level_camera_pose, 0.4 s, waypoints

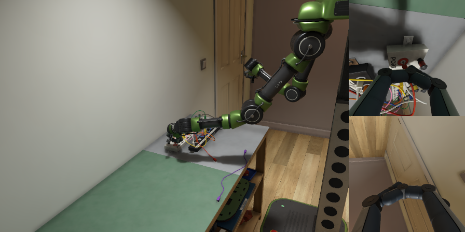R 532 560 2019, -14 52 84, -96 -28 1, 0, tips 0 -18 146, 12 -22 97, -12 20 146. L -52 767 1444, -6 85 53, -83 -33 45, 0, tips 0 10 146, 12 21 97, -12 -10 144. Base. Camera 1624, -3 39 92, 100 7 0
R633640755486552584404472501000t500500500i500500500m500500500 L487692611494585553417467545000t500500500i500500500m500500500 B500500500

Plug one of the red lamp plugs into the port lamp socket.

Ri500501499m500501500 L487694611t500488495i500500501m500518491
